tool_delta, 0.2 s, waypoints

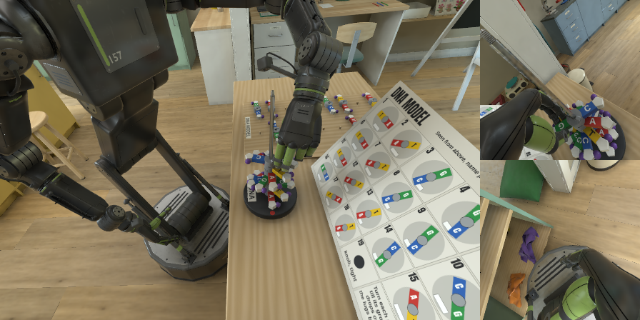R -329 762 420, 54 48 69, 12 77 -63, 96, tips 15 -12 123, 21 106 124, 4 106 125, -13 107 122, -28 104 102. L 70 359 343, -11 99 0, 32 3 95, 11, tips 16 -36 124, 24 -62 125, 6 -61 124, -10 -43 56, -22 -42 51. Base. Camera 1307, -6 71 70, 100 8 0

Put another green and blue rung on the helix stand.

R500500500500500500500 L499500500500500500489t500499500i500500500m500500500r500500500l501501501 B500500500
